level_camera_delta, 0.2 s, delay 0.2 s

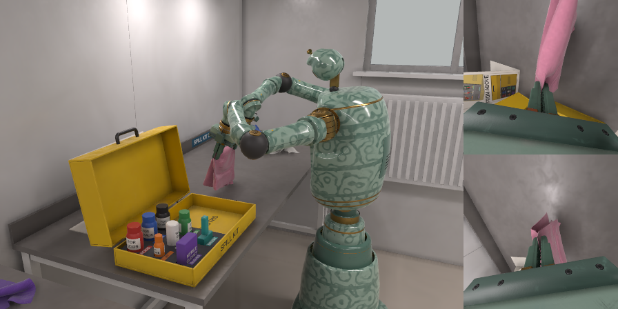R 6 488 1708, -34 93 16, 83 38 -41, 4. L -66 489 1564, -34 93 15, 84 37 -39, 4. Base. Camera 667, 0 30 96, 100 1 0

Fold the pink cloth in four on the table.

R454496522500500502498 L454496522501500502498 B500500500
